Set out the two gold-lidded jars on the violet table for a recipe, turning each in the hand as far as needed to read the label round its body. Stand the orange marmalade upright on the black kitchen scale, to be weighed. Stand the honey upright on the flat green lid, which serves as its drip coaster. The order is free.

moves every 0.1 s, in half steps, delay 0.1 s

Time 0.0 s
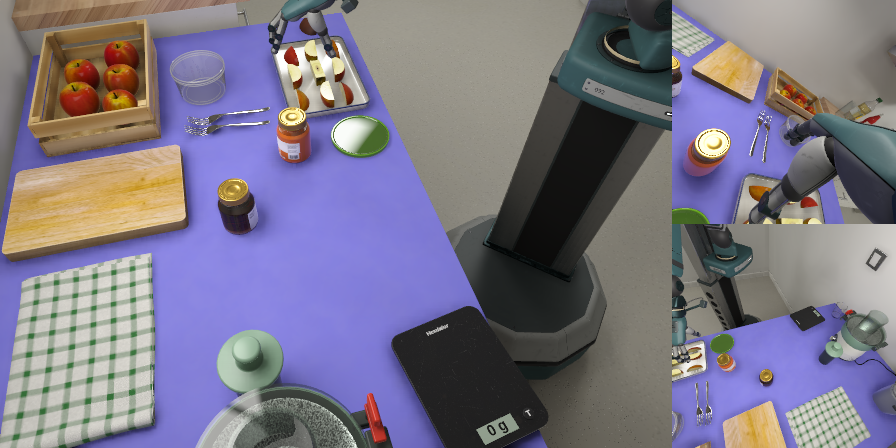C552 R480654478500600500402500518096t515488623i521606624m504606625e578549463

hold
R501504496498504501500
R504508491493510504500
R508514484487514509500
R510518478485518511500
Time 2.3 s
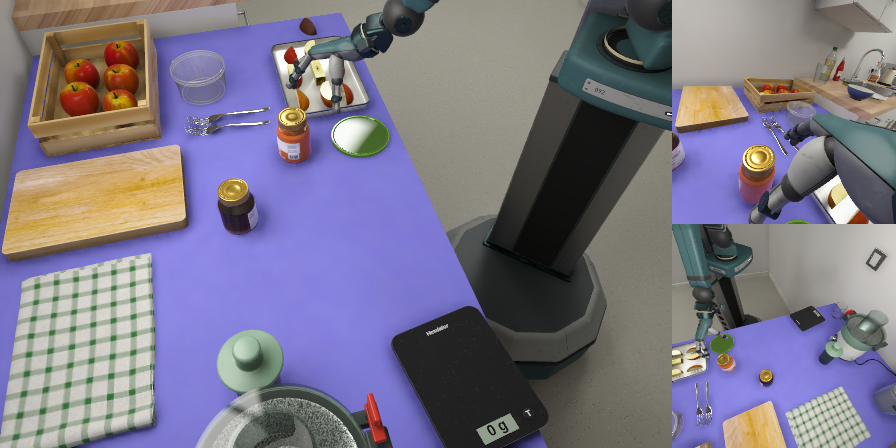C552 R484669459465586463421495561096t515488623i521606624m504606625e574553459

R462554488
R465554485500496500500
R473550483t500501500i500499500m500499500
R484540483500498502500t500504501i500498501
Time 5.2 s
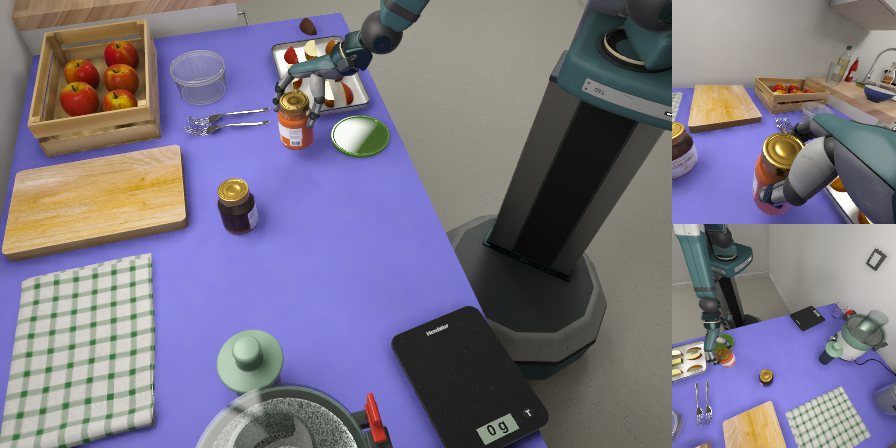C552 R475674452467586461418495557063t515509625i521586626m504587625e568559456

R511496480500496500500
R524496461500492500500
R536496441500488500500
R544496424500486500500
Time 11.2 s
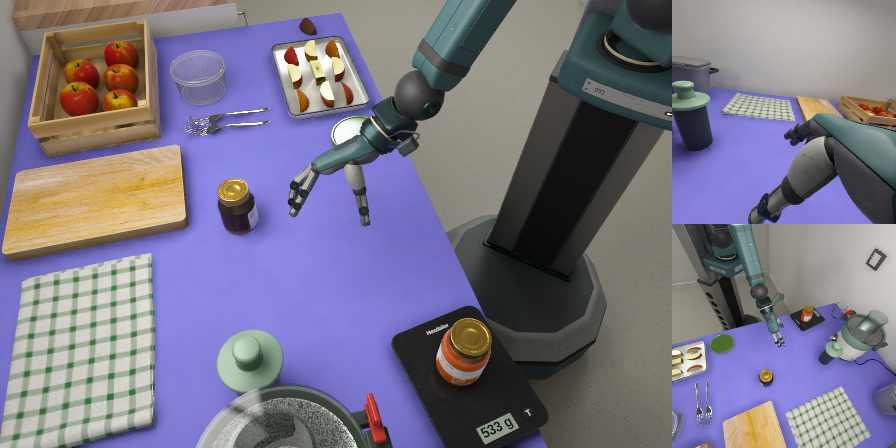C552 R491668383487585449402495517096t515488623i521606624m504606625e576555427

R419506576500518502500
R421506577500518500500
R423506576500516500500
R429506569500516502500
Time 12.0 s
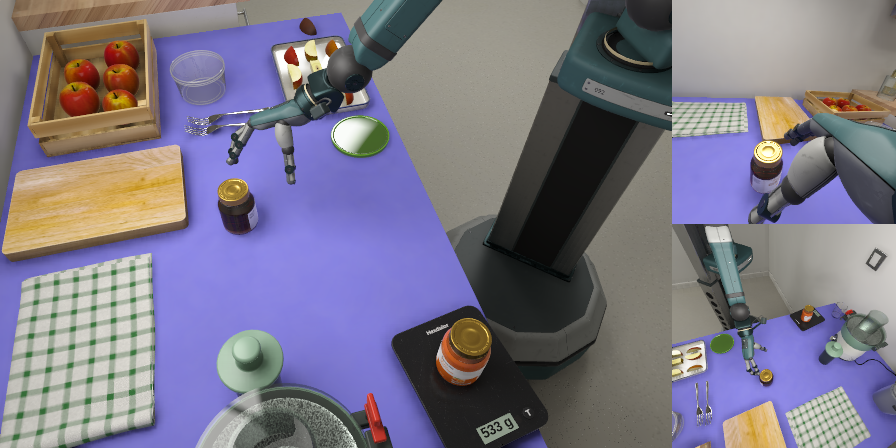C552 R461670411475585453408495539096t515488623i521606624m504606625e564566439

R485502517
hold
R500498502
hold
R498502500
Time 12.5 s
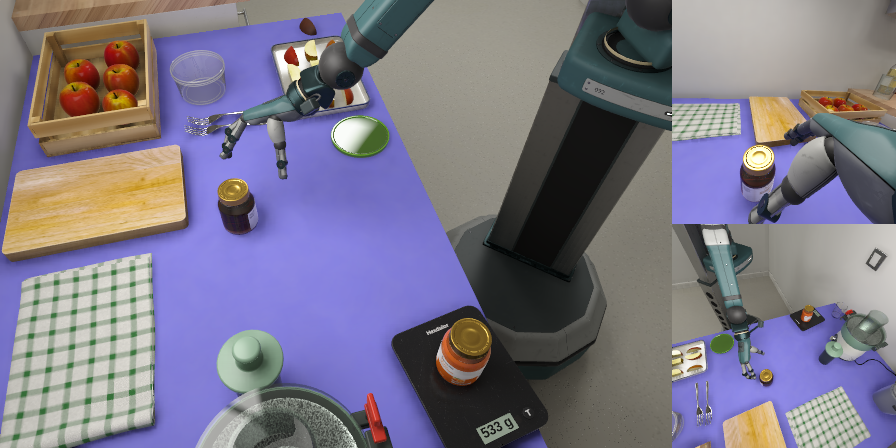C552 R458671414475585453409495540096t515488623i521606624m504606625e562568440

R487514495
R475530492
R469546484500498500500
R468554480
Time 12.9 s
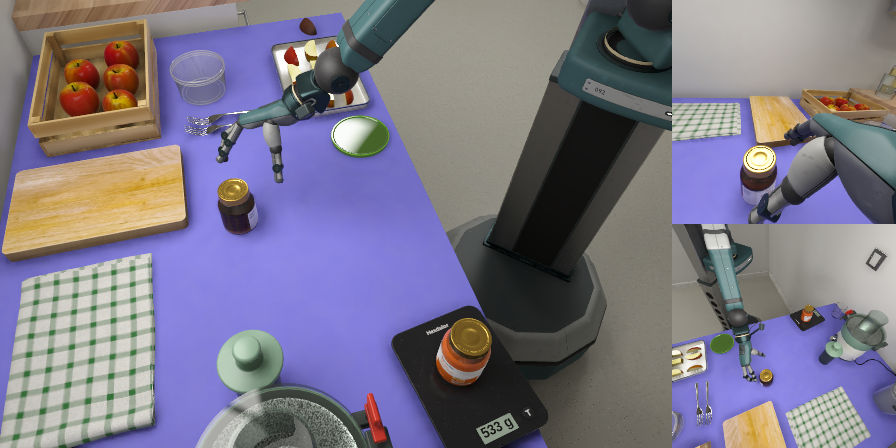C552 R456674413475585453409495540096t515488623i521606624m504606625e560572440

R475552477500498502500
R483544479500498502500t500505502i500495502m500495500
R488532483500498500500
R493522488500498500500
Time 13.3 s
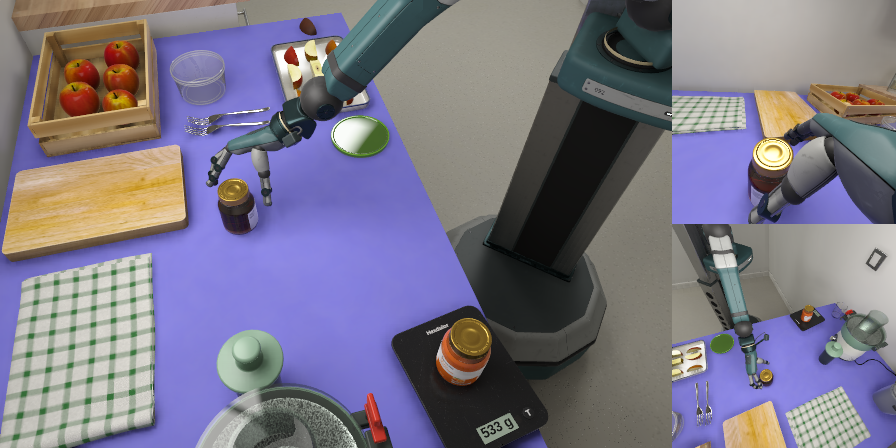C552 R450686408476585453408495538096t515489623i521604625m504604625e554586437

R498512493t500505501m500501500
Rt500510502i500496501m501500500
Rt500501500i499500500m500499500
Rt500505501i500497501m500497500
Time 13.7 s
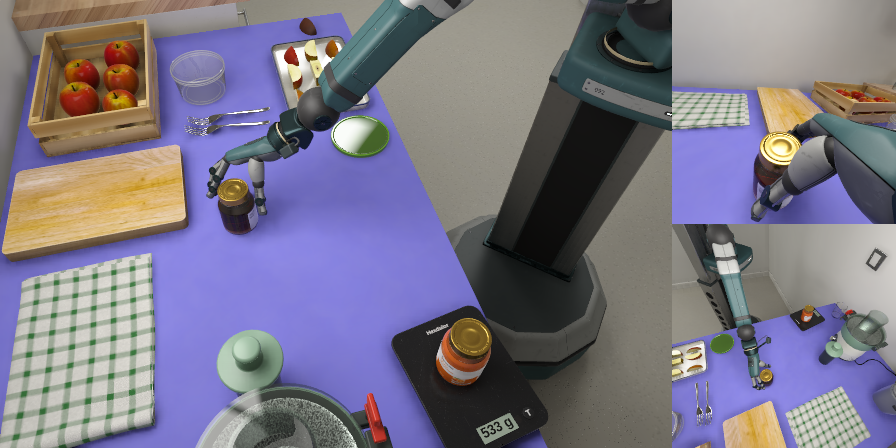C552 R449688406476585452407495538089t515497625i521600626m504603625e554588437

Rt500504499i500492499m500490500
Rt500507499m500488500
Ri500493499m500488500
Rt500505499i500492499m500488500
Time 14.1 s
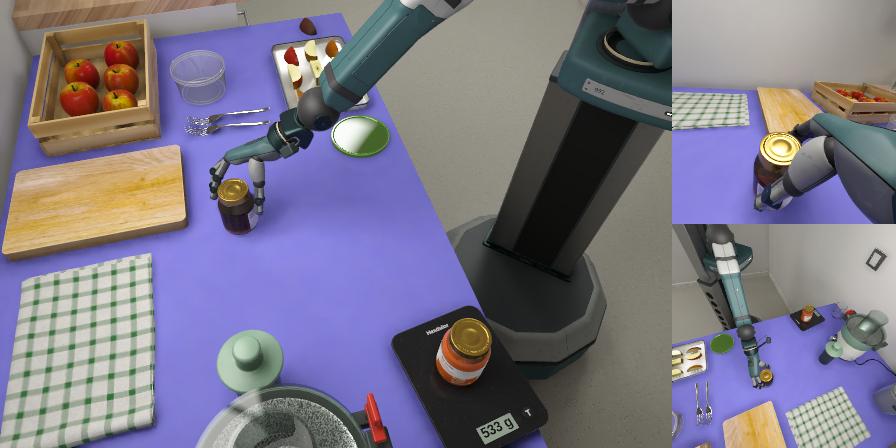C552 R449688406476585452407495538076t515502626i521592626m504594625e554588437

Rt500509500i500490500m500495500
Rt500504500i500496500m500501500
Rt499500500m500499500
Rt500513500i500491500m500494499
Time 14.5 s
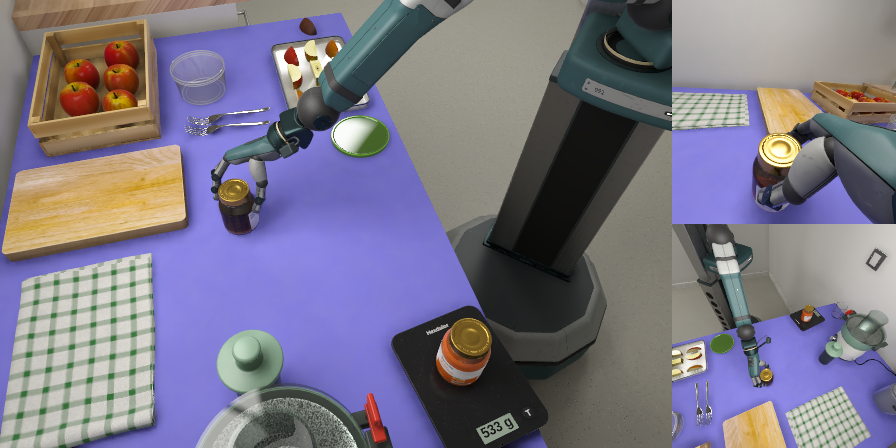C552 R449688406476585452408495538064t515507625i521586625m504586626e554588437

Rt501526497i500482498m500489498
R500498500t502535494i499477497m500487498
R501488502
R505476505t503535493i499477496m500486497
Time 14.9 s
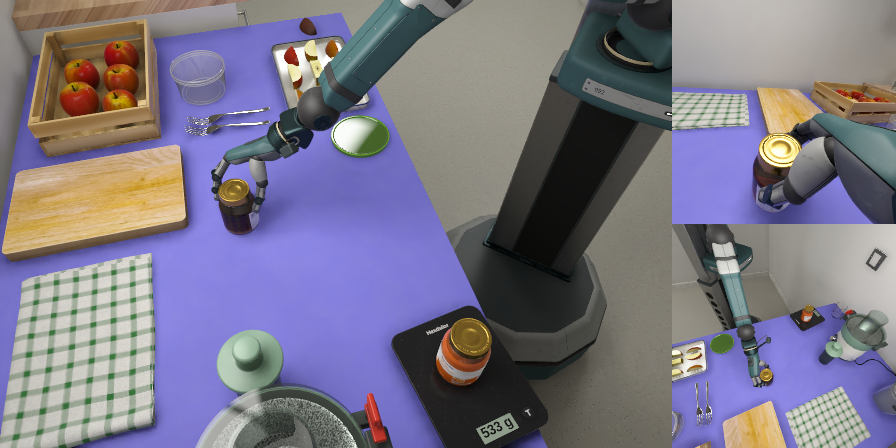C552 R449688406476585452408495538061t515509625i521584625m504585625e554588437

R506462508t504534493
R508456508500502500500
R508458508i500477497m501487498
R507468506
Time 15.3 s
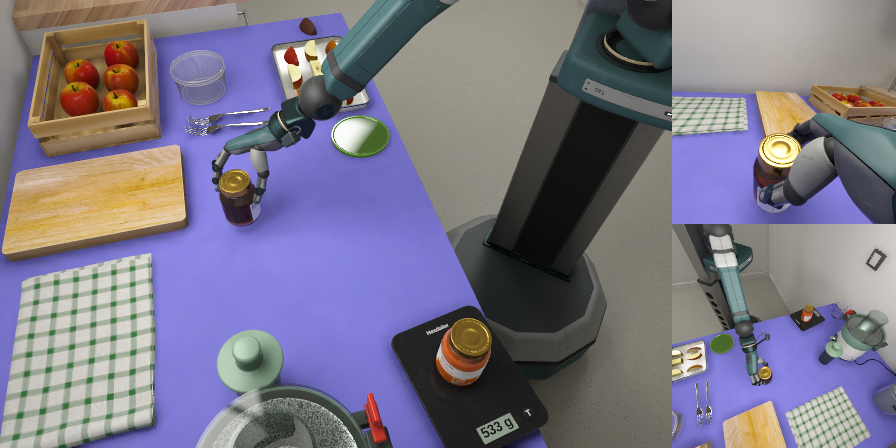C552 R450682408476585453408495538061t514508625i521584625m503584625e556582437

R503482503
hold
R502496500
R502496500
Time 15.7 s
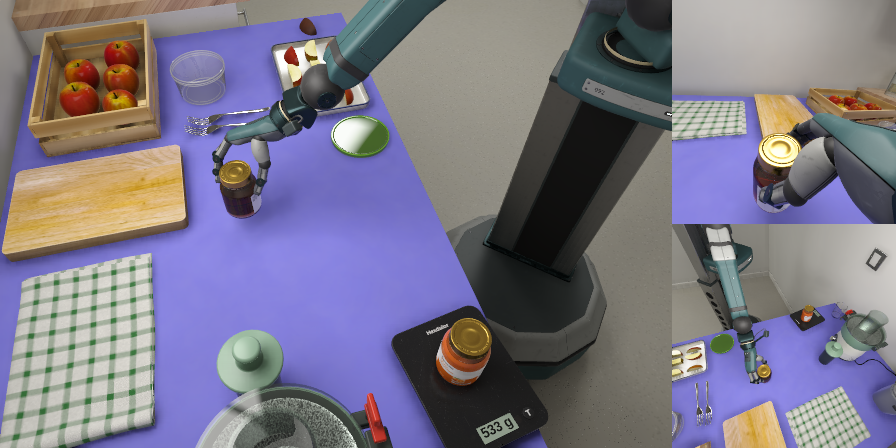C552 R451678408476585453408495538061t515509624i521584625m504585625e557579438

R503496503
R516496517500502500500
R535496534500504500500
R551494552500506502500
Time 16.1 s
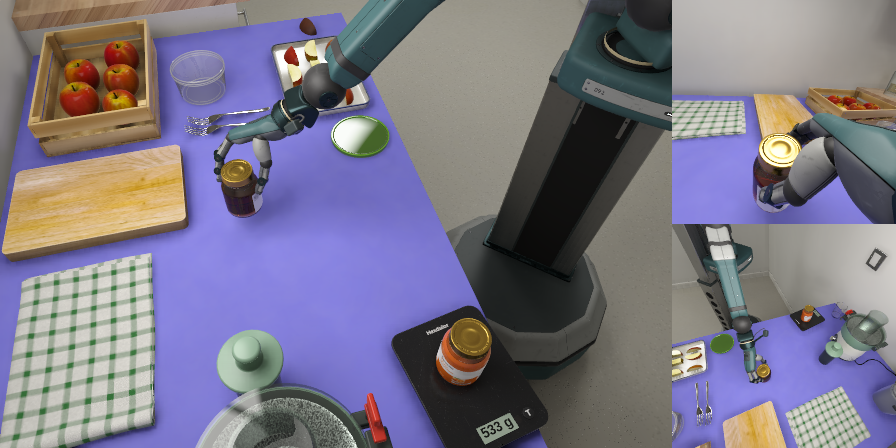C552 R453678411475585453408495539061t515509624i521584625m504585625e558575439

R564496564500508500500
R573496570500510500500
R576496575500512500500
R579496578500512498500t505534493
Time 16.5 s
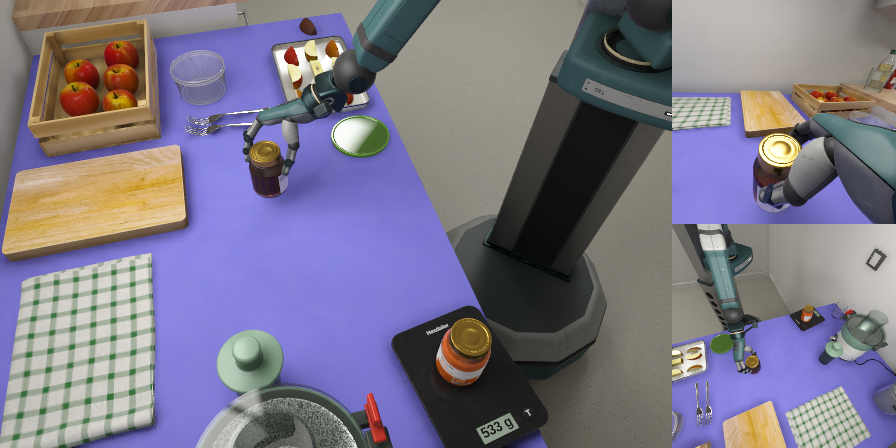C552 R466677423472584454411494545061t515509624i521584625m504585625e562568444

R579496578500512498500
R579496580500514500500
R579498580500514500500
R579498578500516498500
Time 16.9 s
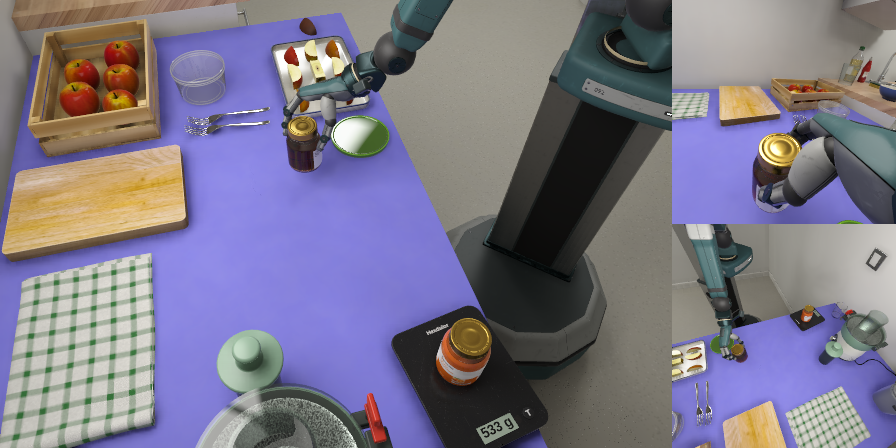C552 R485677442467584458416494554061t516509624i521584625m504584625e569557453

R577496577500516498500
R574496574500516498500
R567500569500516498500
R558510558500514500500
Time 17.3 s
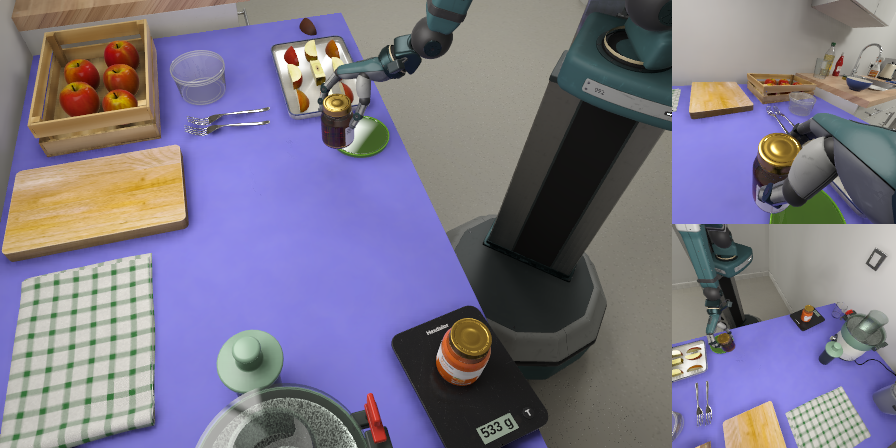C552 R500677456463584461422495563060t516509624i521584625m504584625e574553458

R546520547500512500500
R531530533
R516534518500504498500
R506530508500502500500
